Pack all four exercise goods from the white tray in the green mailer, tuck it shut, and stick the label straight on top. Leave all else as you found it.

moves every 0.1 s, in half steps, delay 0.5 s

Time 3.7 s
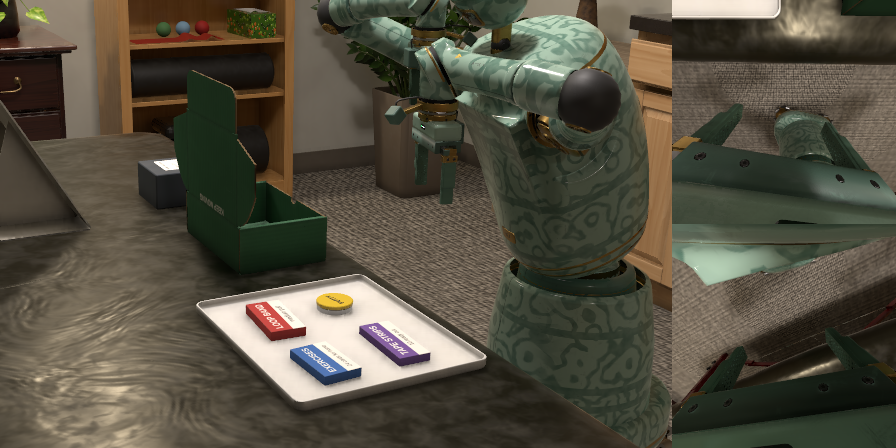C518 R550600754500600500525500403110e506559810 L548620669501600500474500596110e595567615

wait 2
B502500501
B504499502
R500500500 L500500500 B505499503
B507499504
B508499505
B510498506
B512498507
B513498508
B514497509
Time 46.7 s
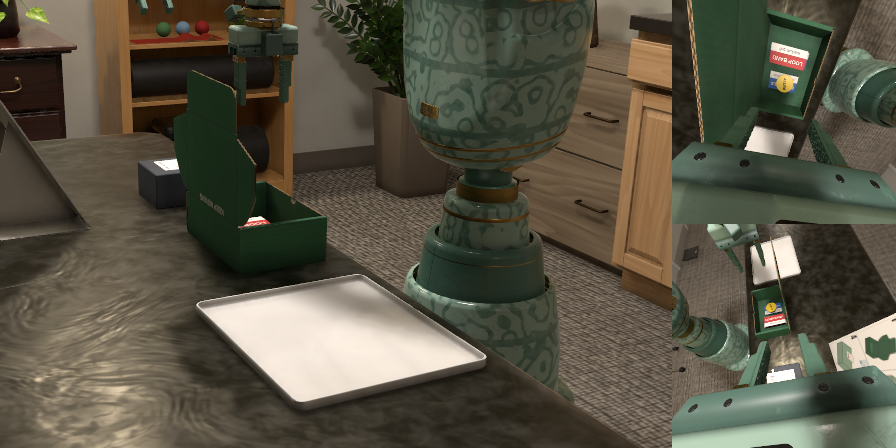C518 R418553746533571437412499453040e464526813 L474586684500600500588500547070e532522642

R505512494 L510504484505500503500
R509530489 L519510467513500507500
R514552479 L530518442520500511500
R516570472 L540524425525500513500
R517582467 L545526417528500515500
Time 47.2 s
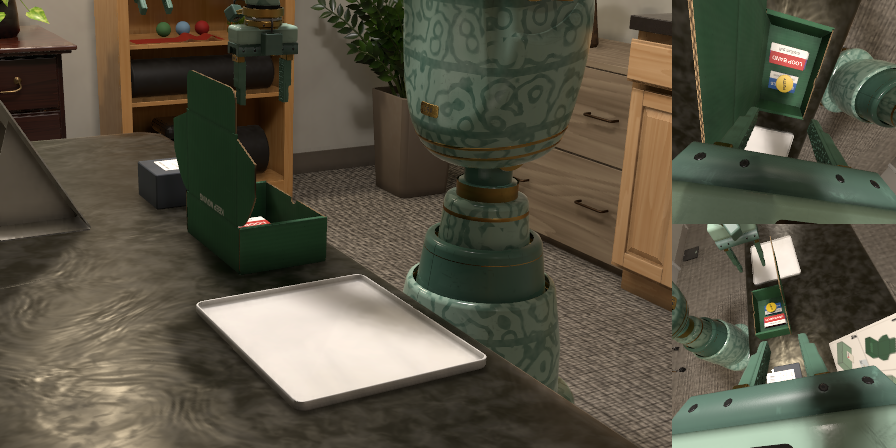C518 R418553746533571437412500453040e464526813 L473586684500600500588500547070e532522642

R519586467 L545526415530500516500
R520584469 L542526418530500516500
R518584471499500498500 L535524418530500516492
R518584469 L520522423532500515500
R516582470 L498520427533500517487
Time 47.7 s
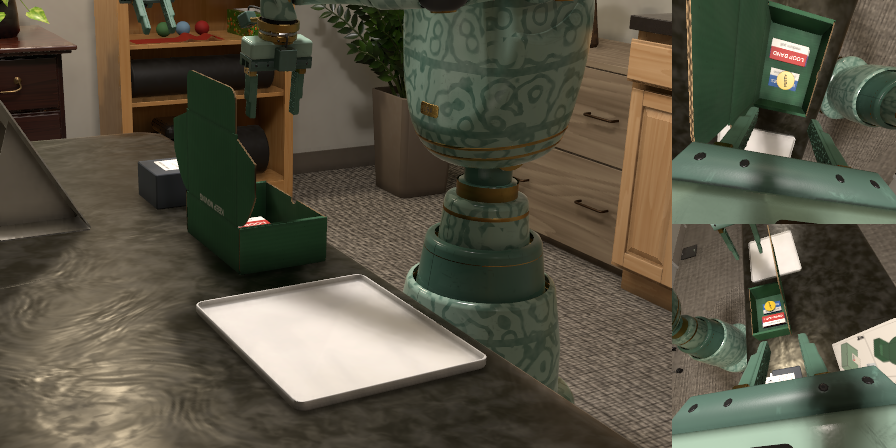C518 R421567741533571438412500453040e465535813 L481590671491598516588500547070e550531623

R514566477 L470516436533500517500
R510546484 L448512447531500518492
R506526492 L443506463526500515500
L449502478518500511500
L469500493508500506500
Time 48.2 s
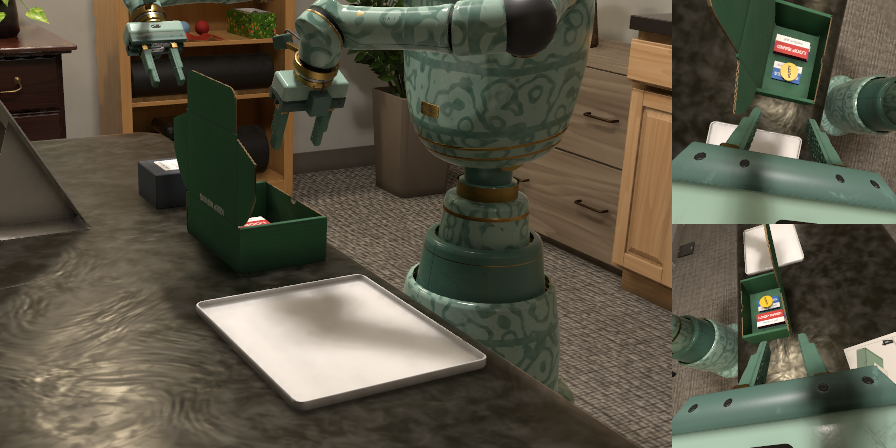C518 R426593732534571438412501453040e466546808 L488598647476585546588500547049e573543613

L487498500
L498498501500500500500
L501498502
hold
hold
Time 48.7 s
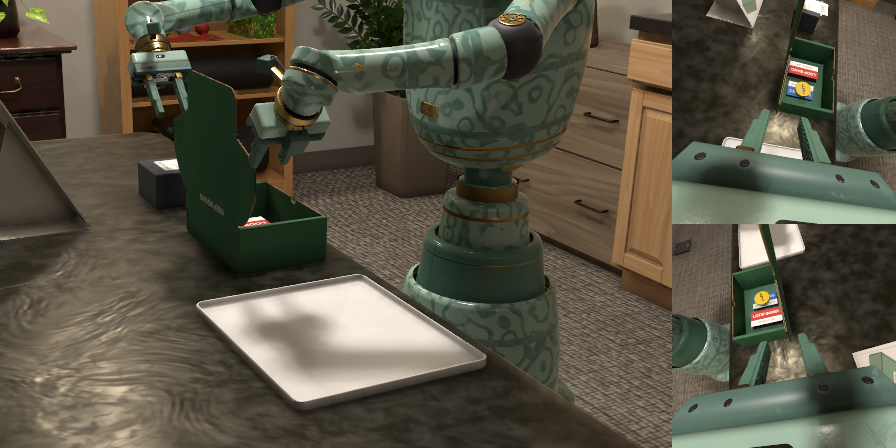C518 R427599729533571438412501453040e467550806 L476600638467571563589500547041e563550619

hold
R507512489498500501497 L493514513500500500496
R513526475 L487528525500500500492
R517538466 L483540534
R518538463502500499493 L483542534
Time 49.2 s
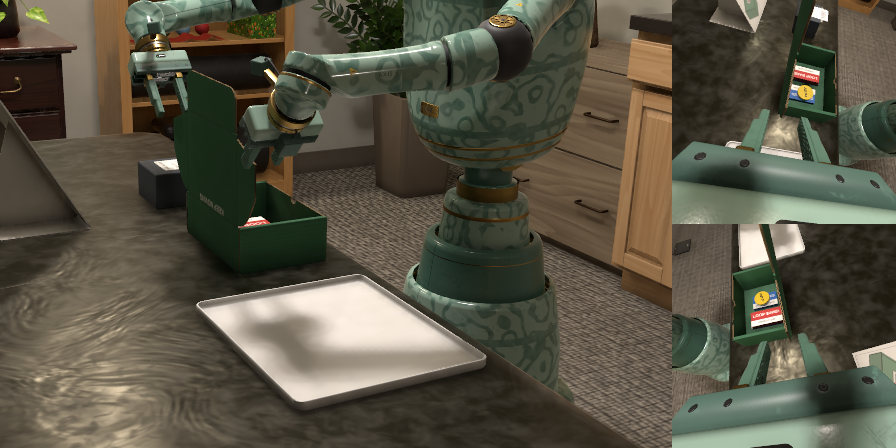C518 R427599729533571438412501453040e467550806 L475600638467571563589500547041e563550620

R519536467 L485538532
R515528472 L487530527
R508516485 L495518516
L499504504500500500497e497496499
Le499492496
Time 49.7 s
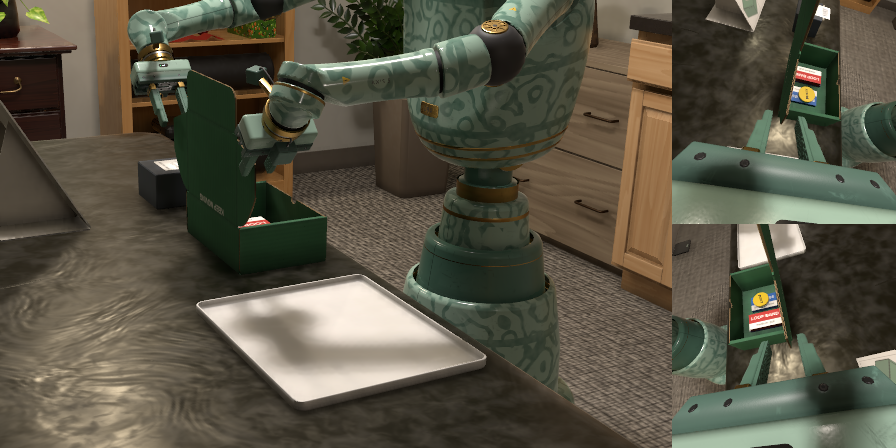C518 R430607723534571438412501453030e467554801 L472607644468571563589499546033e559554623

R501498502500502500470 L500498500500500500471
hold
R502500499
hold
hold
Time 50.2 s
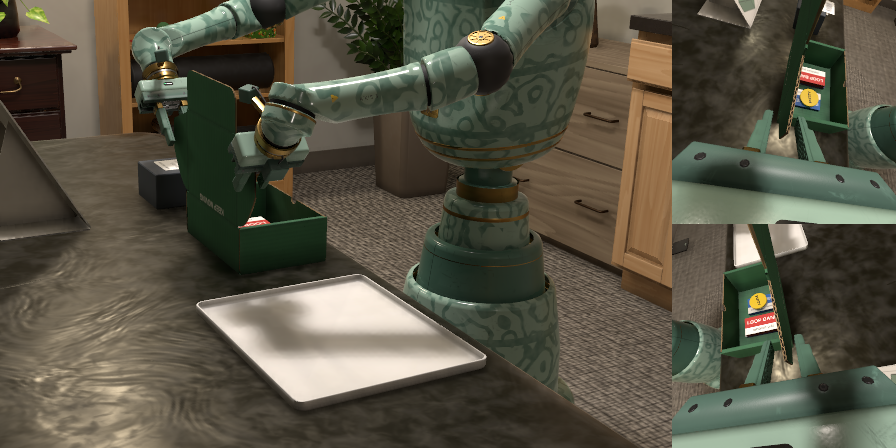C518 R432611719534571438412501453030e468556798 L470612648468571563589499546030e557555625

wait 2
Re492480500
Re487466500
R503500501500498500500e487464498
R503502501e488466495
Re487466493
R503502501502500499500e489466491
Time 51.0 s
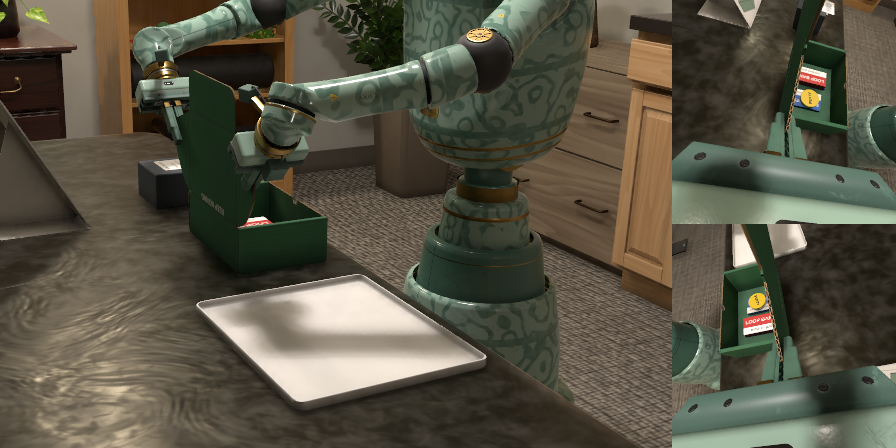C518 R432611719533571438411501454002e467554799 L470612648468571563589499546002e557555626

Re490468488
R503504501e491468486
R503504503e490468482
R506504505504504499500e496476499 L503500501500492500500
R508504506504514499500 L505500503500484500500
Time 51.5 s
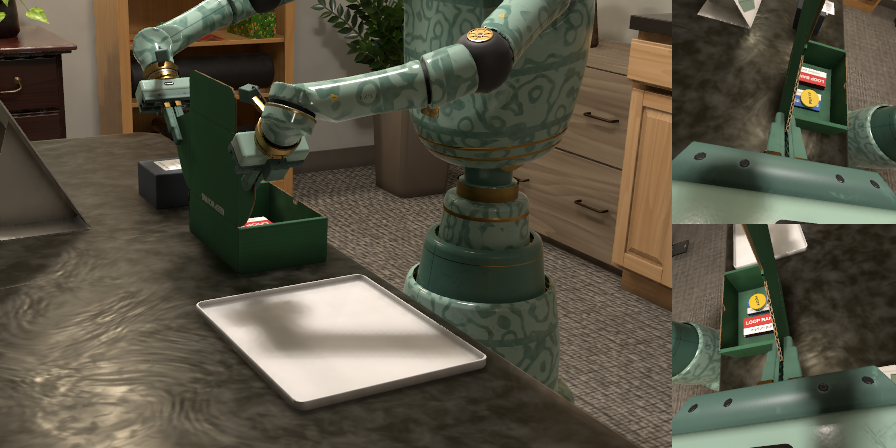C518 R432611719533570437411500454002e464545798 L470612648468571563589499546002e557555626

R513504507504524501500 L510500505500474500500
R517504507504532499500 L511500507499466498500
R519502507502536499500 L513500509499464498500
R518502505502538499500 L512500511499462498500
R520500504501538497500 L512500511499462498500
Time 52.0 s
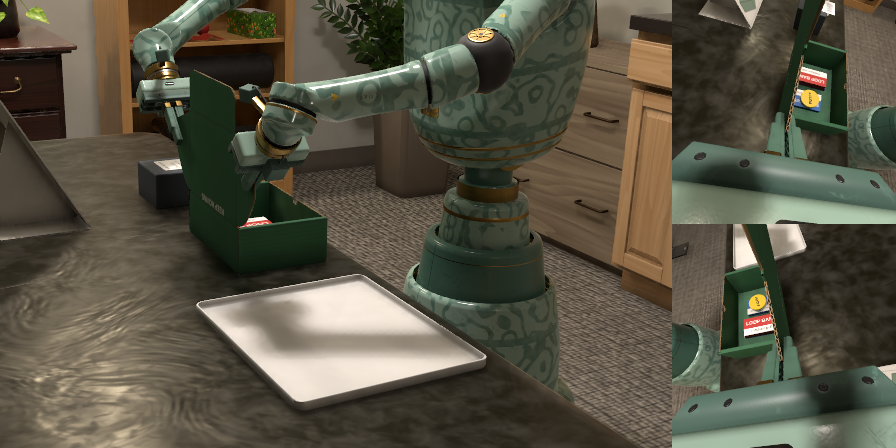C518 R432610719530570435409500459002e463538799 L471612648464571561586500551002e560555624

R520500502501536497500 L510500512499462498500
R519502500503536497500 L509500510499462498500
R520500498503536497500 L508500512499462498500
R518500499501534497500 L508500512499466498500
R514500498501528497500e494450454 L505502511499472498500
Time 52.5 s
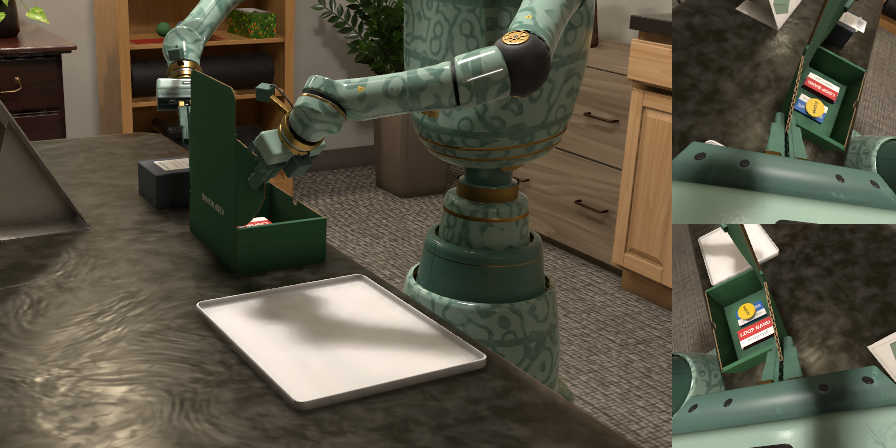C518 R436611720508570429401500488002e464533812 L473612651447571547566500575002e573554617

R510500499503524497500e497474471 L505502509501476497500
R512500498503526497500e499488482 L504502511499474498500
R511500496502532499500e498492480 L504502513499468498500
R515500495502536499500e497502478 L502502514499464498500
R515500493501538497500e497514484 L502504514499462498500
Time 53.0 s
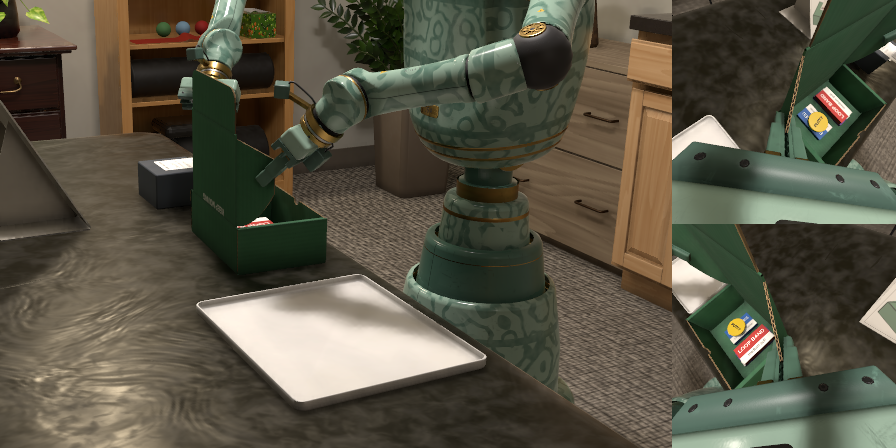C518 R440611720483570431403500524002e462518805 L476612654434571525535500594002e577553616

R515500493501538497500e497526490 L500502515500462500500
R512500492502536499500e497536490 L500502515500462500500
R512500490502536499500e498544488 L498504513499462498500
R511500488500536500500e500550487 L498504513499462498500
R513500488498536501500e502556480 L498504513498462501500
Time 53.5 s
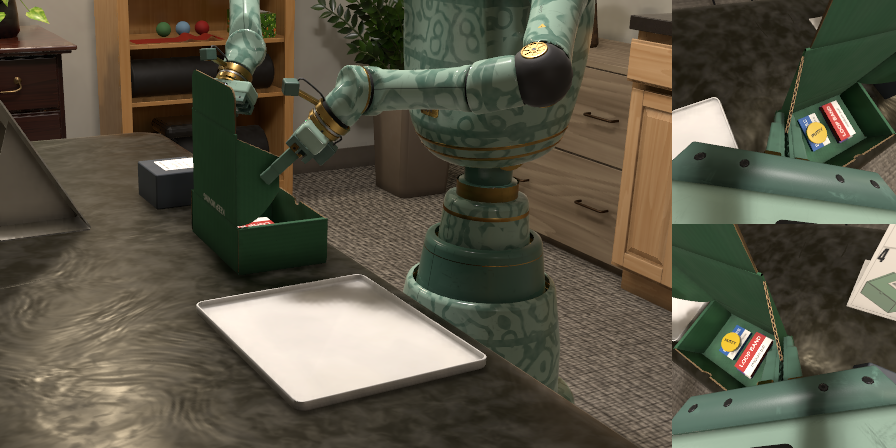C518 R444611718463571440415500553002e462519800 L476611658430571504505500600002e577562620

R514500490497536503500e503554476 L498506515499464503500
R514504491494532508500e505550467 L503510516497466509500
R517508495490528516500 L509514516493470517500
R523512499486522523500 L515518516488478523500
R524514503483512526500 L519522515485486528500
